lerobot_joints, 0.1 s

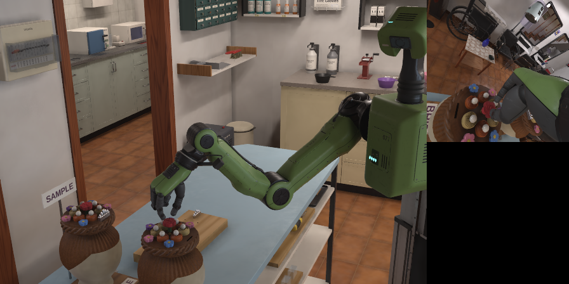R joints 51 -1 87 -100 -18, 670 -159 1113, 4 -18 -98, 97 25 0, 8, tips 15 29 124, 15 61 126, 7 44 74, -10 40 66. Torso joints 762. Base. Camera 979 1012 1734, -33 -88 -33, -93 36 -3
{"j1.pos": 51.4, "j2.pos": -0.7, "j3.pos": 86.9, "j4.pos": -100.3, "j5.pos": -17.8, "grip.pos": 8, "thumb_x.pos": 15.0, "thumb_y.pos": 29.2, "thumb_z.pos": 124.0, "index_x.pos": 15.5, "index_y.pos": 60.6, "index_z.pos": 125.6, "middle_x.pos": 6.7, "middle_y.pos": 43.7, "middle_z.pos": 73.7, "ring_x.pos": -9.9, "ring_y.pos": 40.2, "ring_z.pos": 65.8, "t1.pos": 761.6, "forward.pos": 0.0, "left.pos": 0.0, "turn_left.pos": 0.0}

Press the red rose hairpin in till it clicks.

{"j1.pos": 51.7, "j2.pos": -0.6, "j3.pos": 86.4, "j4.pos": -100.7, "j5.pos": -16.8, "grip.pos": 3, "thumb_x.pos": 15.0, "thumb_y.pos": 32.2, "thumb_z.pos": 124.0, "index_x.pos": 16.5, "index_y.pos": 55.6, "index_z.pos": 125.6, "middle_x.pos": 6.7, "middle_y.pos": 43.7, "middle_z.pos": 73.8, "ring_x.pos": -9.9, "ring_y.pos": 40.2, "ring_z.pos": 65.9, "t1.pos": 761.6, "forward.pos": 0.0, "left.pos": 0.0, "turn_left.pos": 0.0}
